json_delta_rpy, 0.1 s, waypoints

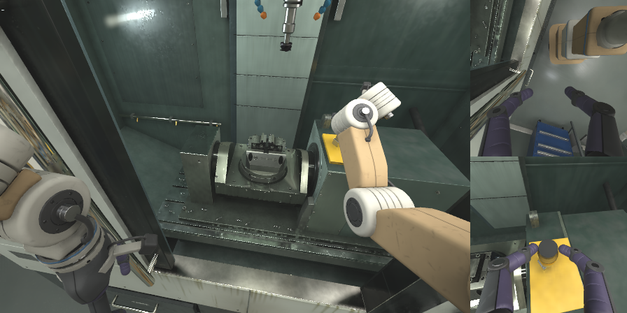R 586 -552 1269, 63 -44 -64, -57 -82 0, 33, tips 0 -26 146, 0 24 146. L 264 130 1232, 0 0 -100, -100 -1 0, 52, tips 0 35 146, 0 -34 147. Base. Head -15 40. Camera 98 -24 1627, 74 -20 -64, -26 -97 0

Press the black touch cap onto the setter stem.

{"right": {"position": {"x": -0.2, "y": 0.1, "z": 0.3}, "grip": 0.47, "thumb": {"thumb_x": 0.0, "thumb_y": -13.0, "thumb_z": 0.0}, "index": {"index_x": 0.0, "index_y": 13.1, "index_z": 0.1}}, "left": {"position": {"x": -0.2, "y": 0.1, "z": 0.1}, "rotation": {"roll": 0.0, "pitch": 0.1, "yaw": 0.3}, "thumb": {"thumb_x": 0.0, "thumb_y": -0.3, "thumb_z": -0.4}, "index": {"index_x": 0.0, "index_y": -0.8, "index_z": 0.1}}, "base": {"forward": 0.4, "left": -0.2, "turn_left": 0.0}, "head": {"pan": 1.0, "tilt": -0.3}}
